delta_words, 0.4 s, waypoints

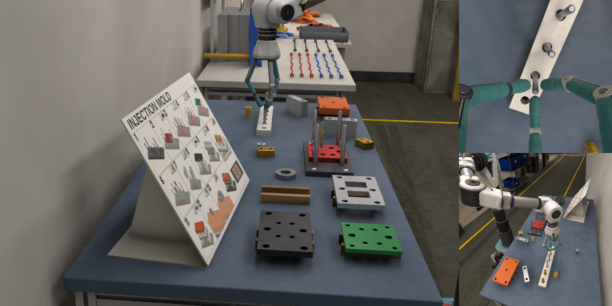R 118 450 1764, 0 100 0, 97 -1 -24, 15, tips 0 -14 200, 12 7 200, -12 7 200. Base. Camera 532, 0 33 94, 100 -1 0

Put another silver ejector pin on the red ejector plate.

R down 3 tipaway 0 close 6t500505500i495497500m505497500 B500500500
